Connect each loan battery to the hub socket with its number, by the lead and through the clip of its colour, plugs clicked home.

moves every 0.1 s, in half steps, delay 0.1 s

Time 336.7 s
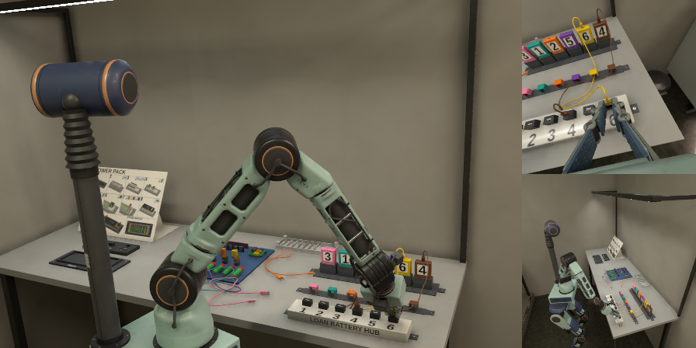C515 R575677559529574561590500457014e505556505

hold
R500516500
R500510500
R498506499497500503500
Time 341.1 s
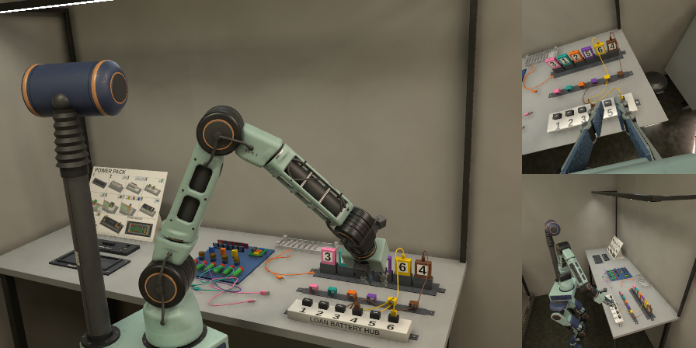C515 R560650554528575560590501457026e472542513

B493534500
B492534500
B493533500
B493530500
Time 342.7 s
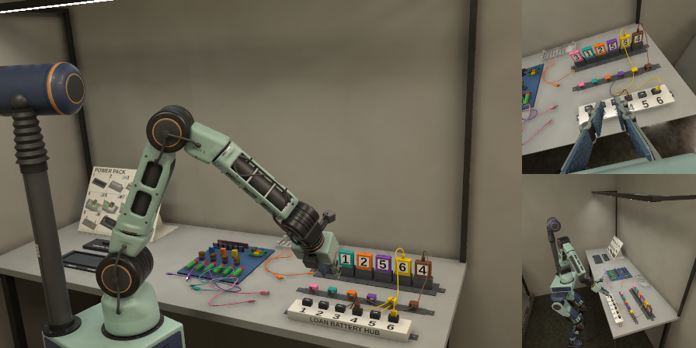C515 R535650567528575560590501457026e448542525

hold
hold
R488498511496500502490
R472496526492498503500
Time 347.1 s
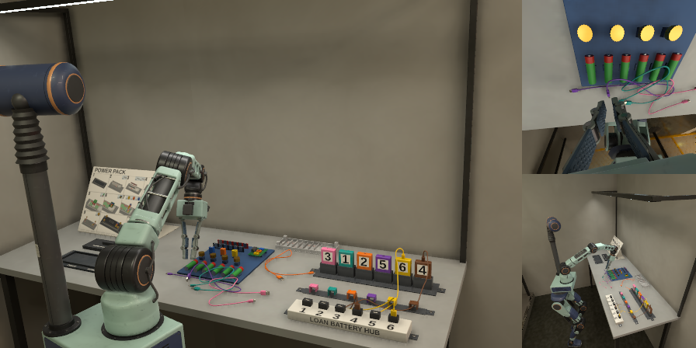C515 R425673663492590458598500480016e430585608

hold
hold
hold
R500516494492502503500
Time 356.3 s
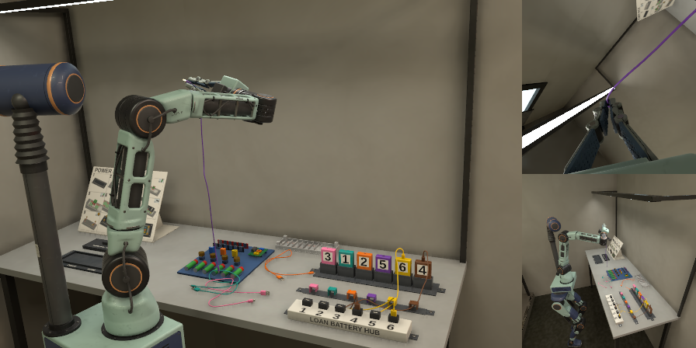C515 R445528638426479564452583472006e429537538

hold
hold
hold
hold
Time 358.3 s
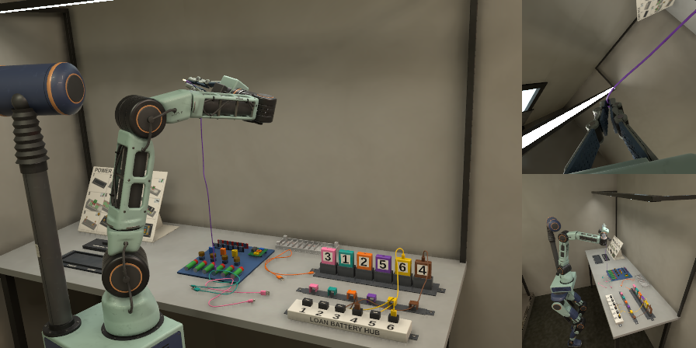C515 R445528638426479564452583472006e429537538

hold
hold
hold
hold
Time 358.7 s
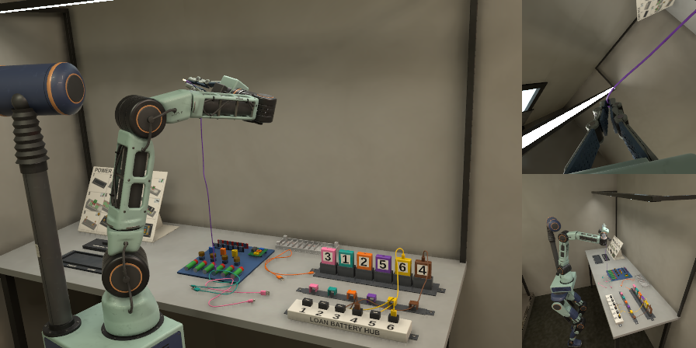C515 R445528638426479564452583472006e429537538

hold
hold
hold
hold
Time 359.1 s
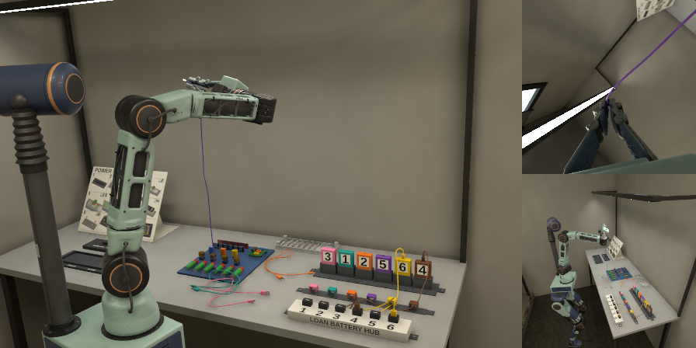C515 R445528638426479564452583472006e429537538

hold
hold
hold
hold
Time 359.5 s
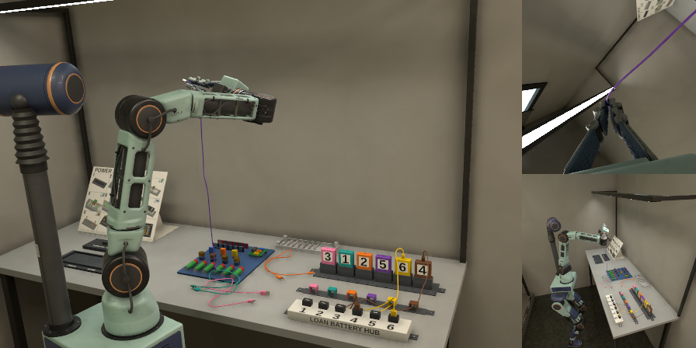C515 R445528638426479564452583472006e429537538

hold
hold
hold
hold
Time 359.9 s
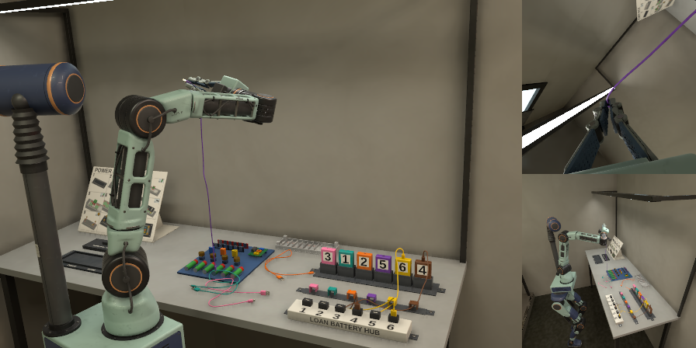C515 R445528638426479564452583472006e429537538

hold
hold
hold
hold
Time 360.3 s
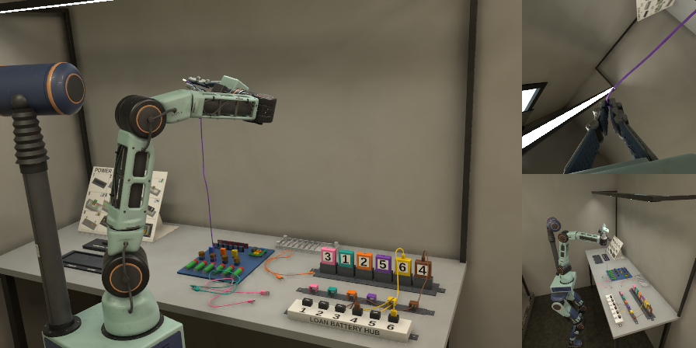C515 R445528638426479564452583472006e429537538

hold
hold
hold
hold
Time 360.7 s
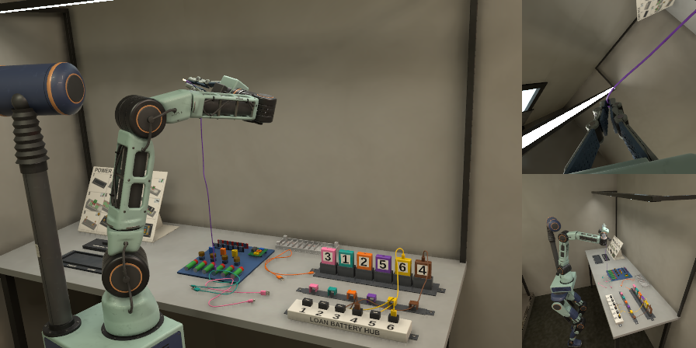C515 R445528638426479564452583472006e429537538

hold
hold
hold
hold
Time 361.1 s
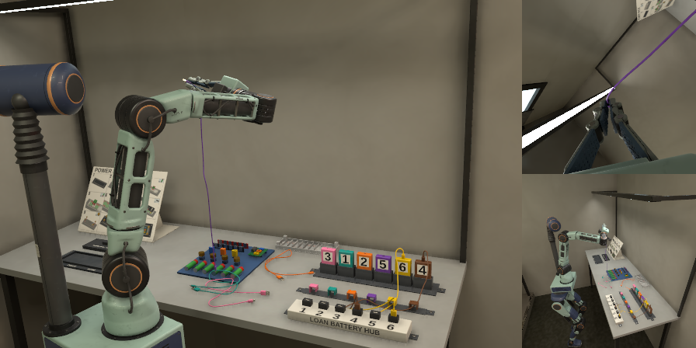C515 R445528638426479564452583472006e429537538

hold
hold
hold
hold
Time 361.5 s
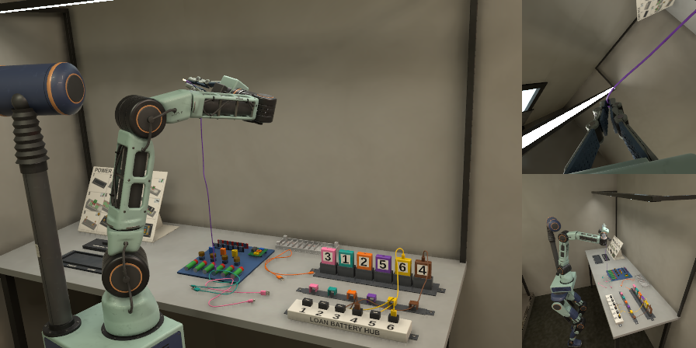C515 R445528638426479564452583472006e429537538

hold
hold
hold
hold
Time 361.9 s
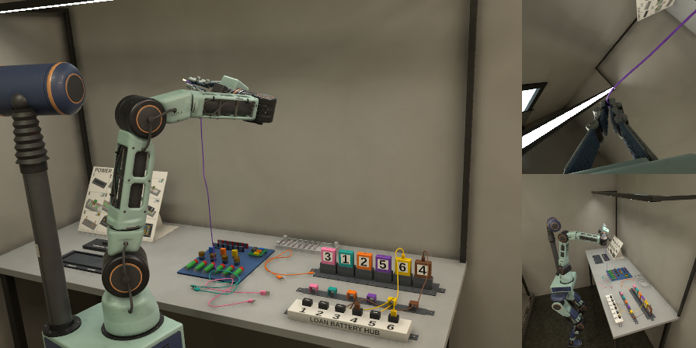C515 R445528638426479564452583472006e429537538

hold
R514500493499502502500
R533502486499504502500
R561502476497506500500
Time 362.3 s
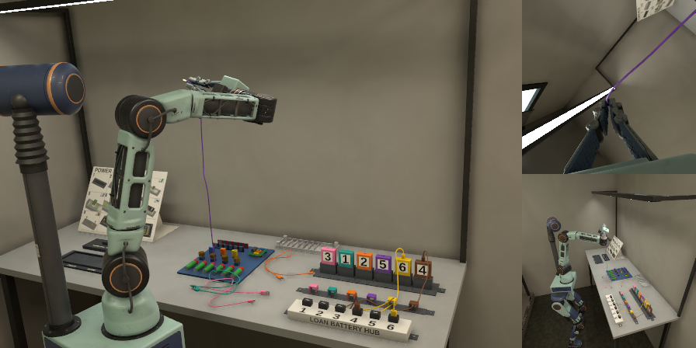C515 R447528637427479565451583472006e430537538

R586504466497508500500
R601504458497510503500
R606504455497512503500
R606504455497512503500
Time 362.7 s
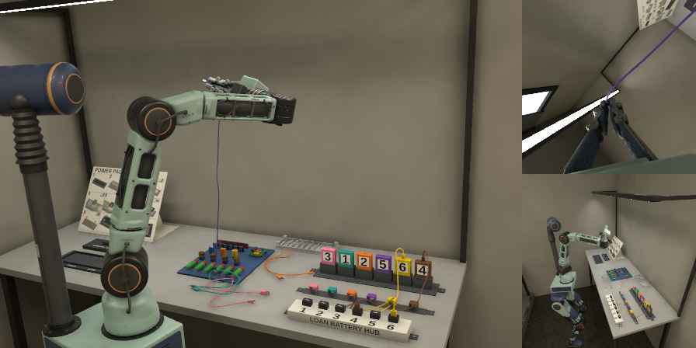C515 R466529629432480570449581473006e439539537

R612504454497512503500e560522486
R610504456497512503500
R609504455497512503500
R609504455499514504500
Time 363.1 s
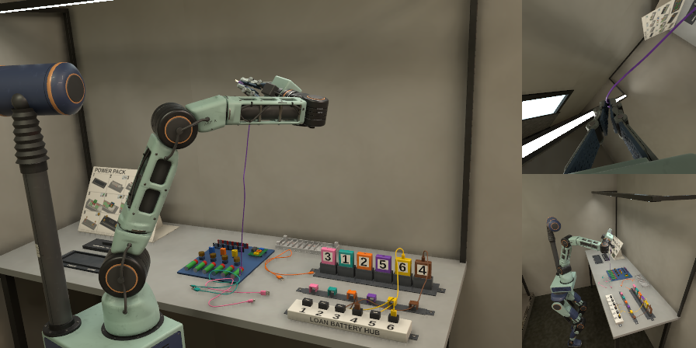C515 R490530619439482577445580475006e453545535

R609504455500514503500
R612504454499512502500
R606504458497512503500
R594510463497512503500
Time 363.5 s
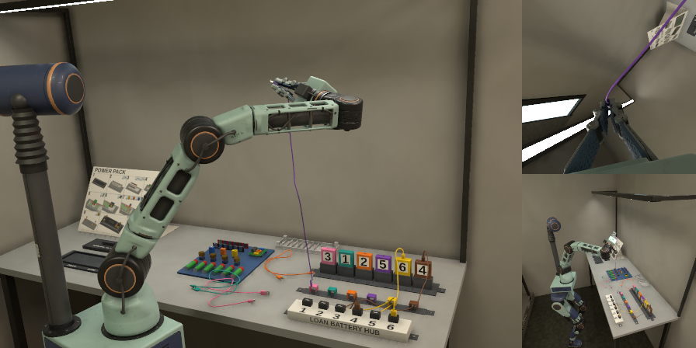C515 R515531609446483582442579478006e470556532

R572516473499510502500
R531530492498506499500
R488544514495502496500
R451556529494498492500
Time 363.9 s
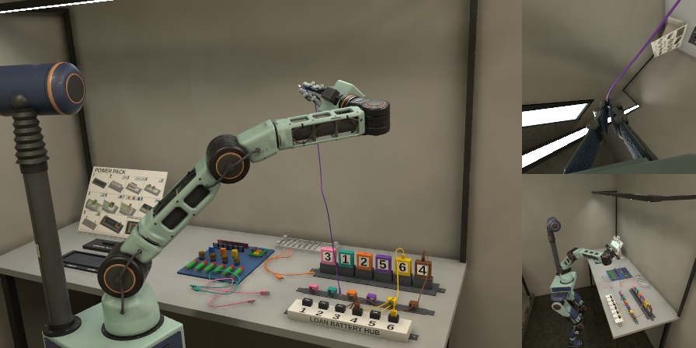C515 R527536605451484586441578480006e474560531

R432564539489494488500
R424576545488494484500
R425580546487494478500
R421586548487494475500
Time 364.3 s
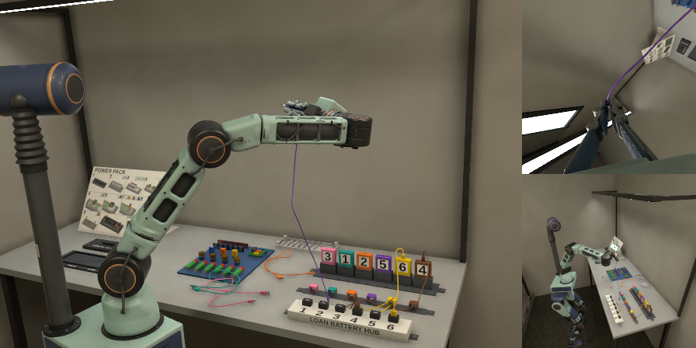C515 R512551614448494585449582474006e462550534

R421588551485494471500
R423588552484494467500
R421592553485494463500
R425592546487494457500
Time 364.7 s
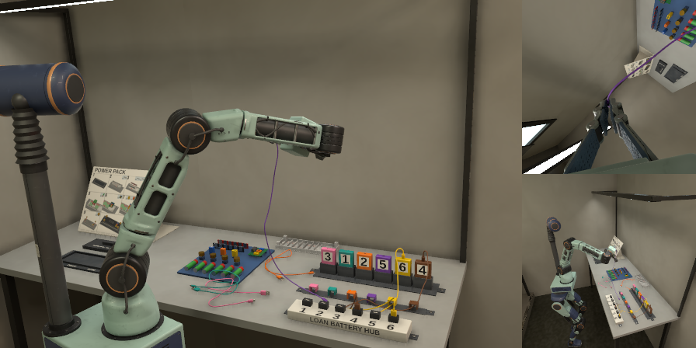C515 R495571625445514583469588465006e451544538

R426592536487492451500
R435588510485492447500
R454586483485492447500
R482584457485492447500
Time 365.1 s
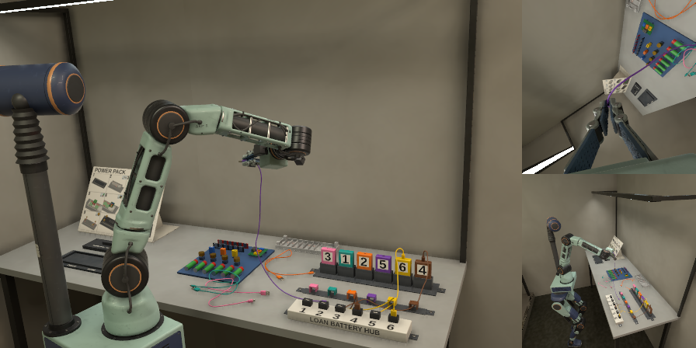C515 R480591630452541577505590456006e437538538

R509586441482492447500
R541582438480494450500
R564578442477498453500
R580576448476502458500
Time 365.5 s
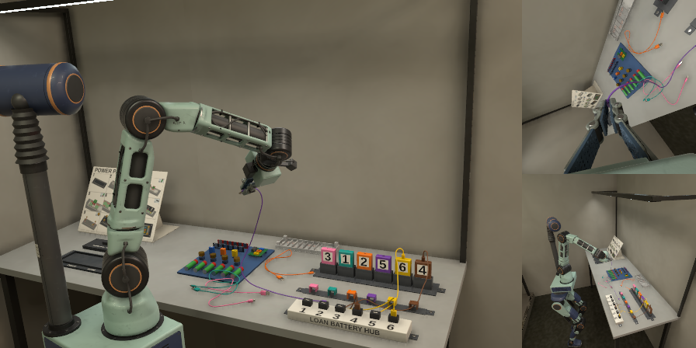C515 R484610618469566568540574446006e430537536

R586574453473506463500
R592574458471512469500
R593574464470516476500
R593576464467518479500
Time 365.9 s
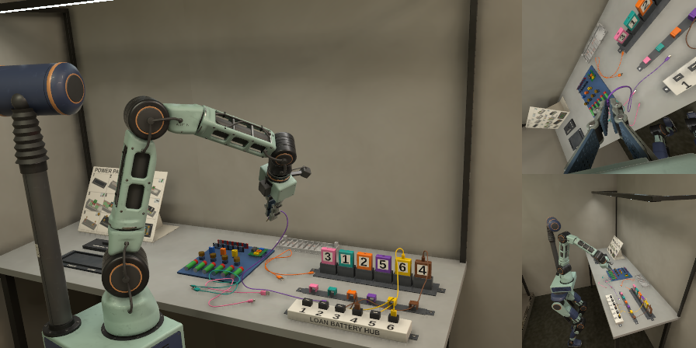C515 R503626608491584554553550431006e435538538

R594574465467520479500
R591568468469528484500
R590562470472538486500
R589556471475548489500
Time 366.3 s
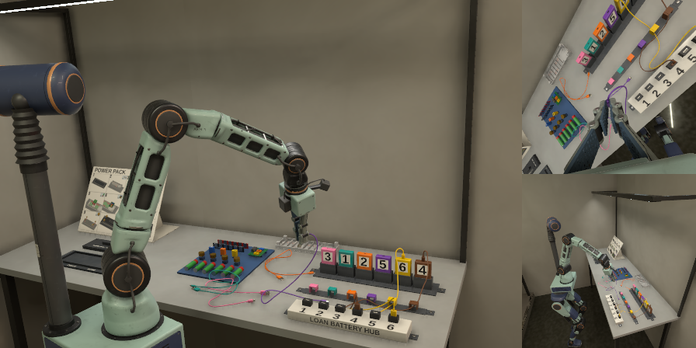C515 R524642600510594533544525414006e445542544

R589552471477554490500
R584546467483556493500
R577540458491556495500
R570530447501552498500
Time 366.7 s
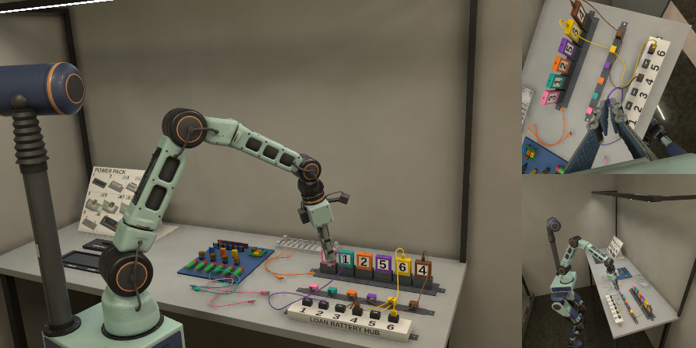C515 R542653593524596511508510401006e454549555

R567526439508550499500
R565526435511548499500
R559524435513544498500
R551526441511538499500
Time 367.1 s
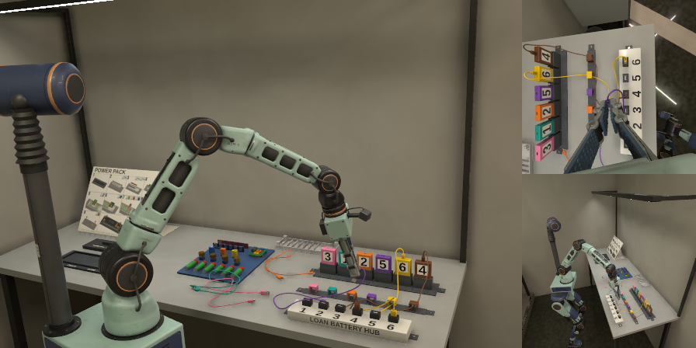C515 R557658579527596507471515405006e462555555

R540530448508532499500
R522534463506520500500
R505534476503510500500
R498528487
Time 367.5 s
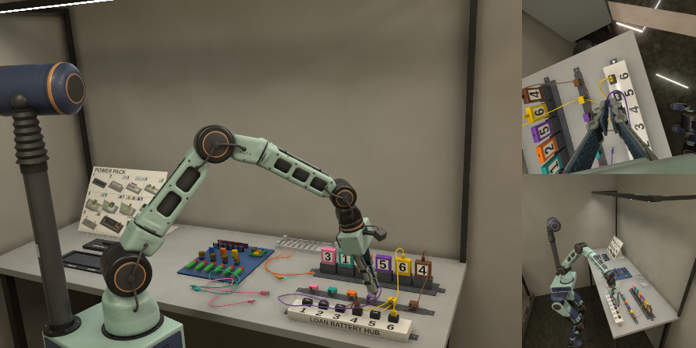C515 R564665569529596507453521414006e468558553

R497518495
R498508499
hold
hold
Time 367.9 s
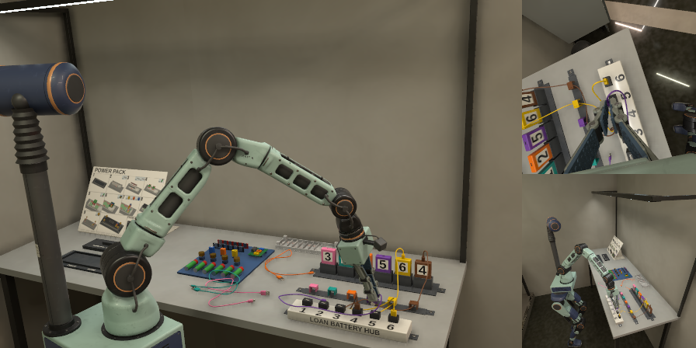C515 R564669568529595507453521414006e468559553

hold
hold
hold
hold
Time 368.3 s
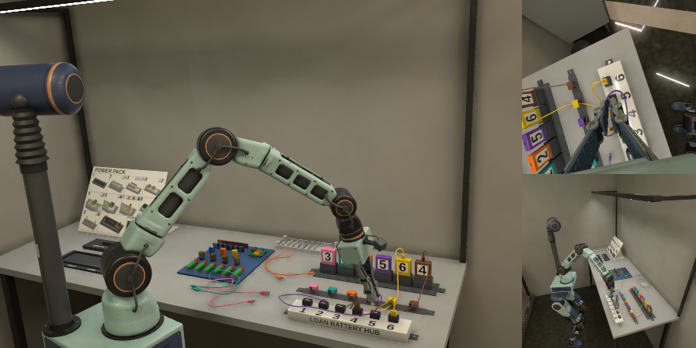C515 R564669568529596507453521414006e468559553

hold
hold
hold
hold
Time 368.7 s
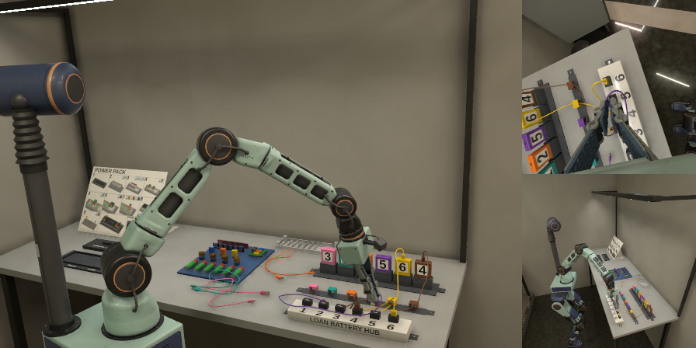C515 R564669568529596507453521414006e468559553

hold
hold
hold
hold
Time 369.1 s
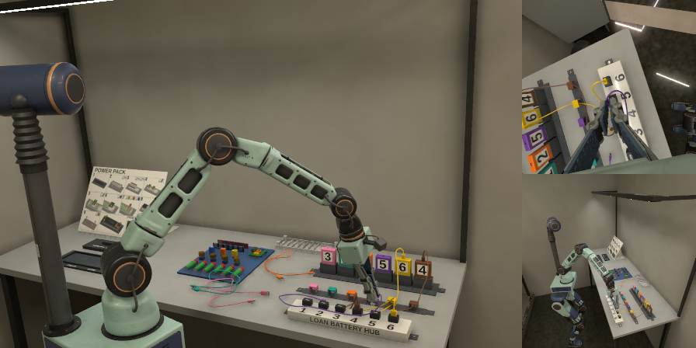C515 R564669568529596507453521414006e468559553

hold
hold
hold
hold
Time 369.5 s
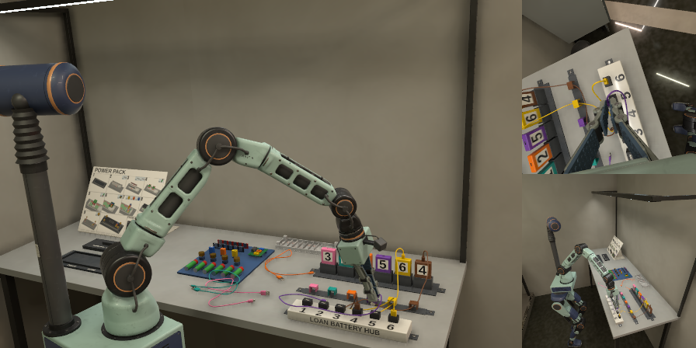C515 R564669568529596507453521414006e468559553

hold
hold
hold
hold
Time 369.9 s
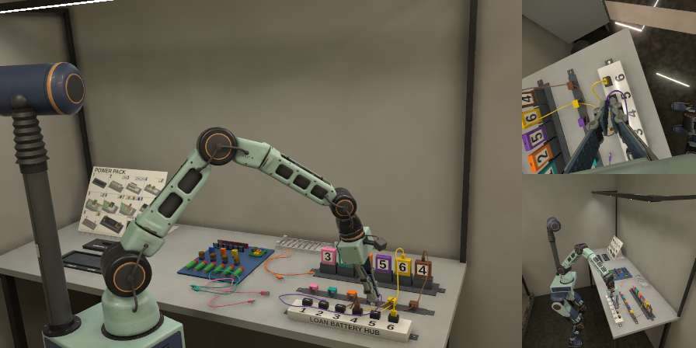C515 R564669568529596507453521414006e468559553

hold
hold
hold
hold
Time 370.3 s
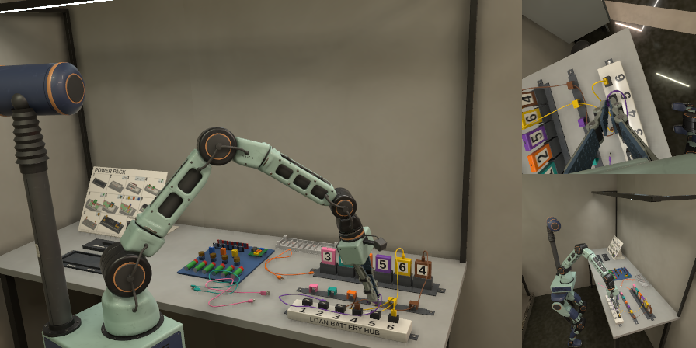C515 R564669568529596507453521414006e468559553

hold
hold
hold
hold
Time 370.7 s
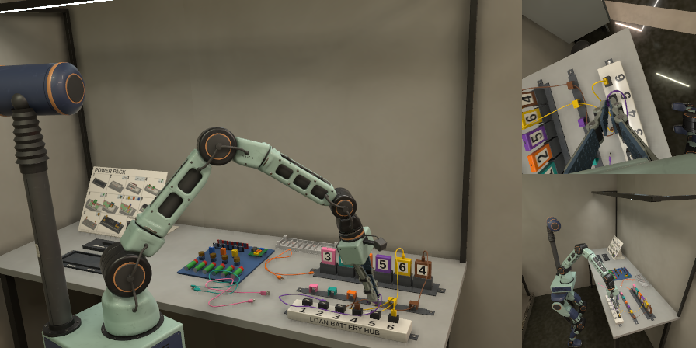C515 R564669568529596507453521414006e468559553

hold
hold
hold
hold
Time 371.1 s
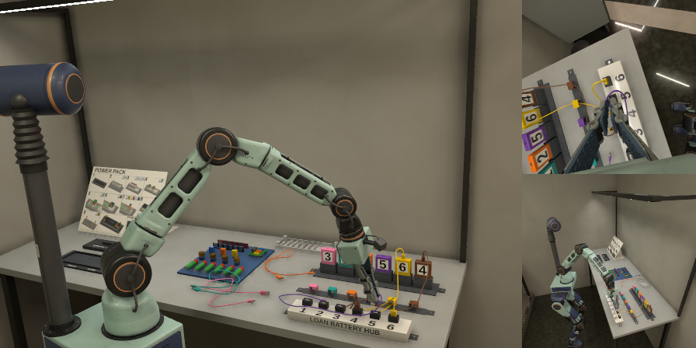C515 R564669568529596507453521414006e468559553

hold
hold
hold
hold
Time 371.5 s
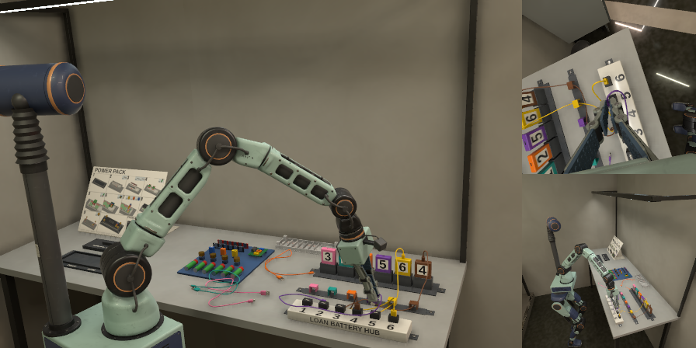C515 R564669568529596507453521414006e468559553

hold
hold
hold
hold
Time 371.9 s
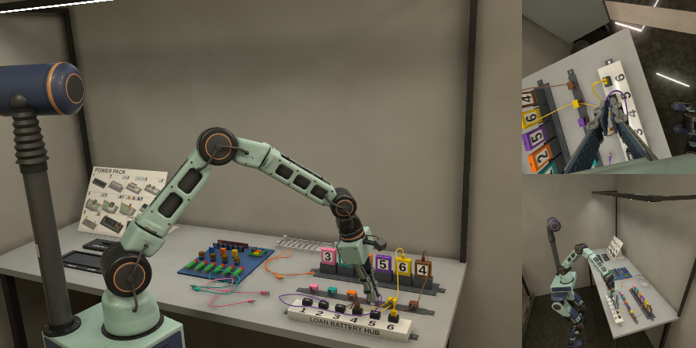C515 R564669568529596507453521414006e468559553

hold
hold
hold
hold
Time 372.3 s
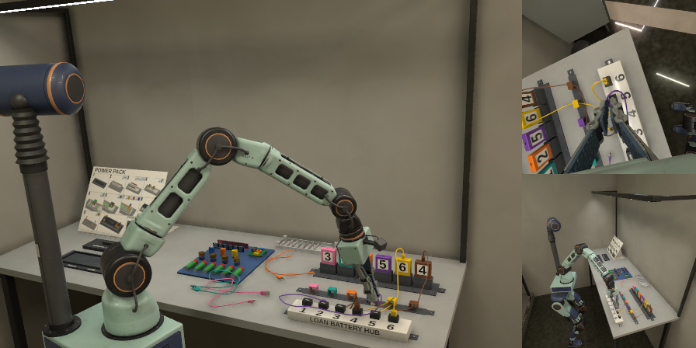C515 R564669568529596507453521414006e468559553

hold
hold
hold
hold
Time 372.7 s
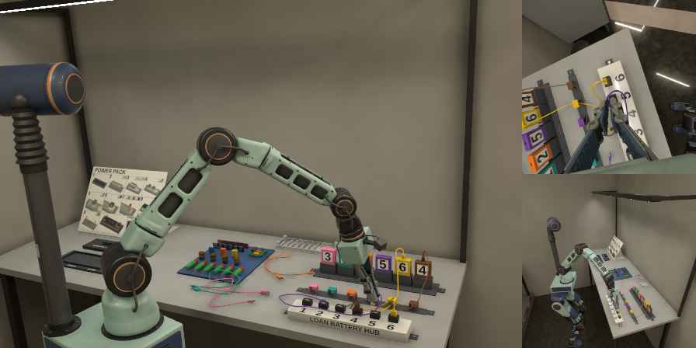C515 R564669568529596507453521414006e468559553

hold
hold
hold
hold
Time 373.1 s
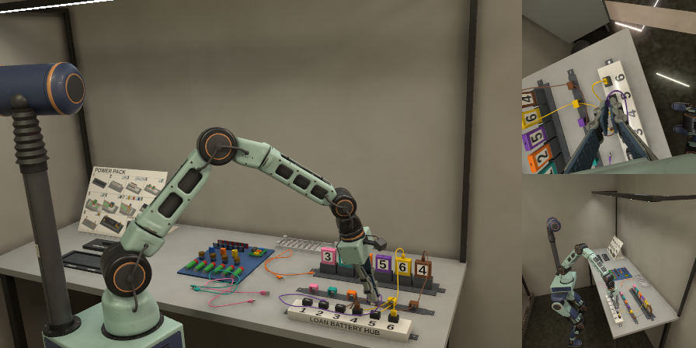C515 R564669568529596507453521414006e468559553

hold
hold
hold
hold
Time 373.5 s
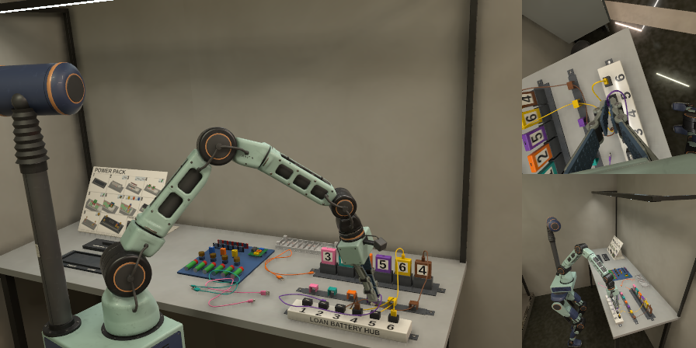C515 R564669568529596507453521414006e468559553

hold
hold
hold
hold
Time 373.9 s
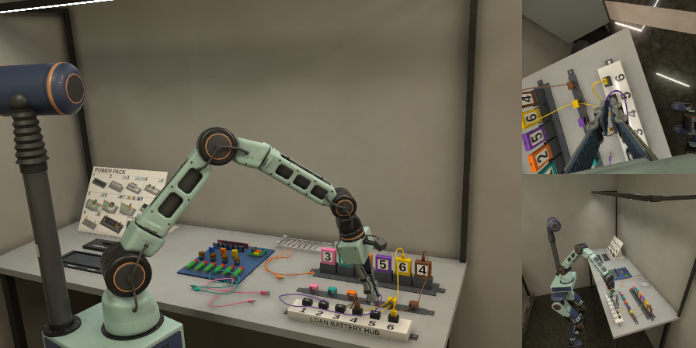C515 R564669568529596507453521414006e468559553

hold
hold
hold
hold
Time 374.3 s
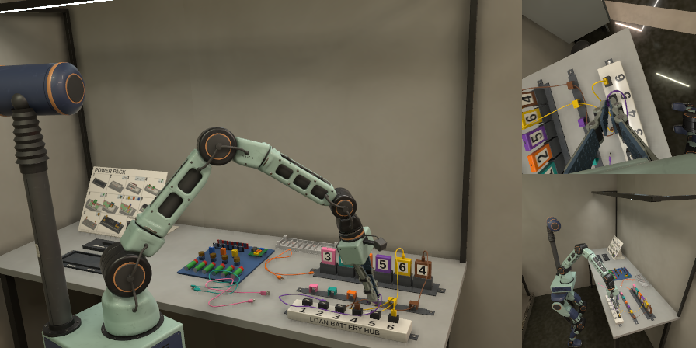C515 R564669568529596507453521414006e468559553

hold
hold
hold
hold
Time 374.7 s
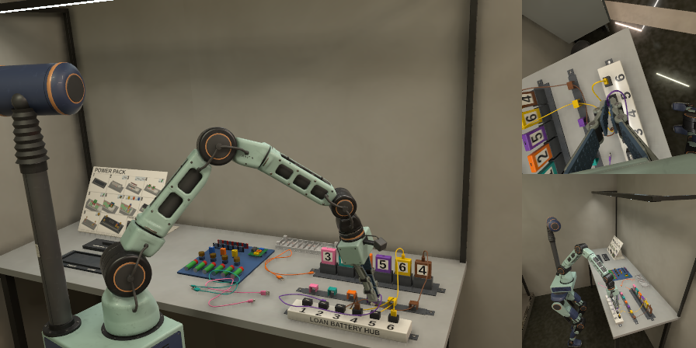C515 R564669568529596507453521414006e468559553

hold
hold
hold
hold
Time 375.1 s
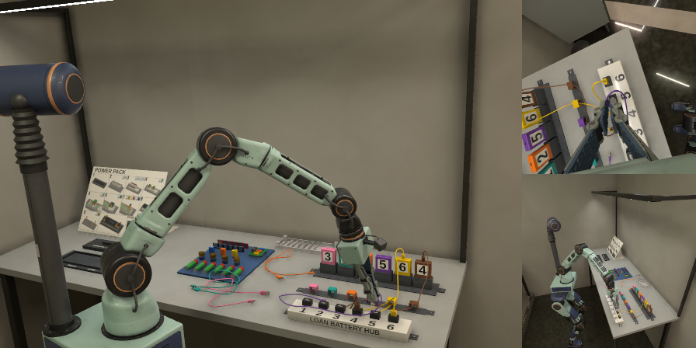C515 R564669568529596507453521414006e468559553

hold
hold
hold
R495486503496500499500
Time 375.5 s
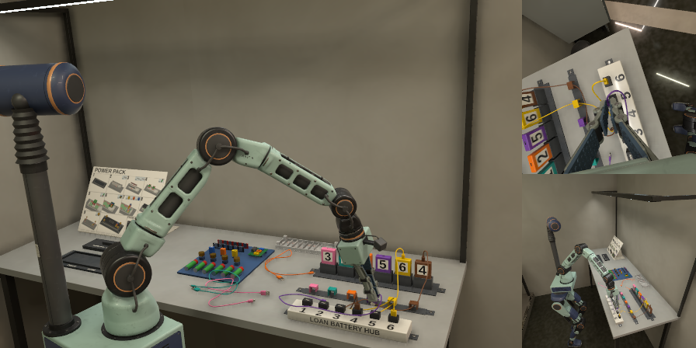C515 R564669568529596507453521414006e468559553

R485466508493498499500
R473440516486498501500
R467422519480498501500
R459404528476498500500
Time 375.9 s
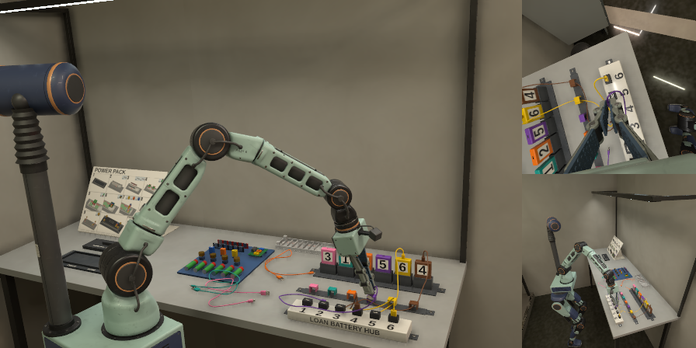C515 R560659570529596500454514413006e460554558

R453392536476498500500
R453388544483500498500
R455388551489500498500
R454394553493502496500
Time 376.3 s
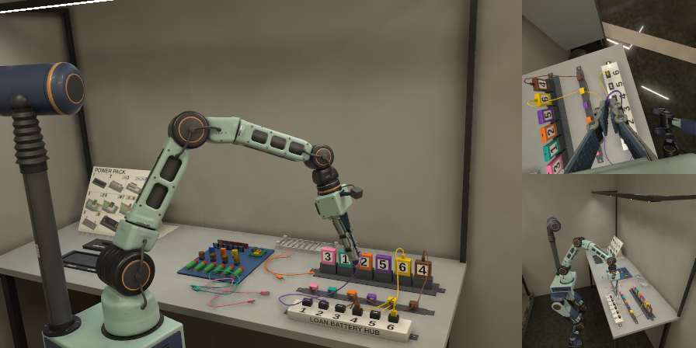C515 R550636578530594487455502411006e447548561

R458400554495504496500
R464404562497504497500
R472412571497506497500
R491434586497510495500
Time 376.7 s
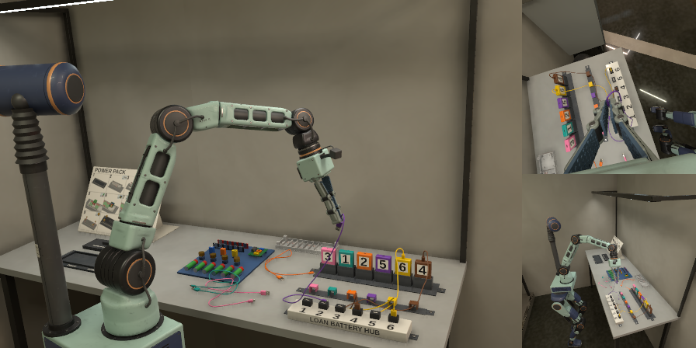C515 R541614591533593483452501412006e441546563

R515462595497514495500
R534500588497516497500
R547534573500514500500
R554568545502508501500
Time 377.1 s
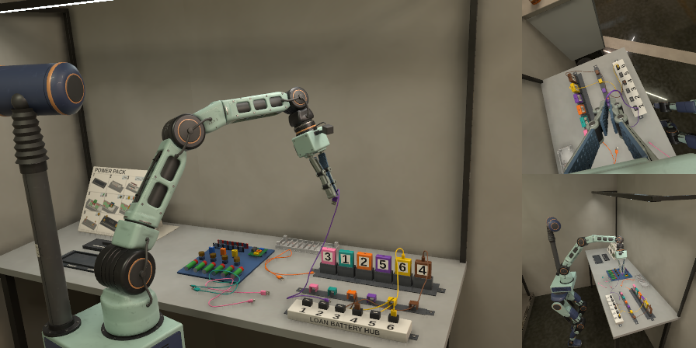C515 R545608610533592477443500418006e452561578

R558592516505504504500
R555600492506502505500
R551598478506498505500
R544594464506494505500
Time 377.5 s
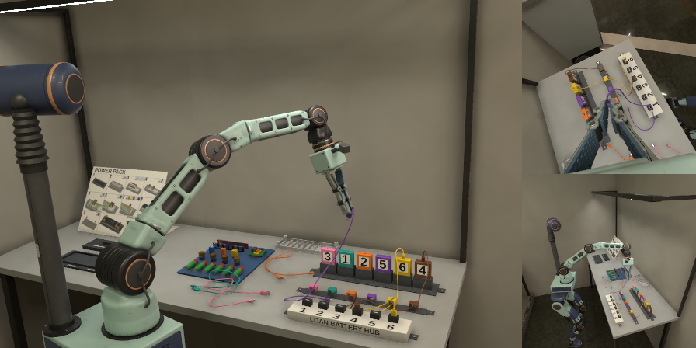C515 R556627612529593478440500420006e463572580

R542590449508492507500
R537580437509490508500
R532572427506490508500
R524562428509492505500
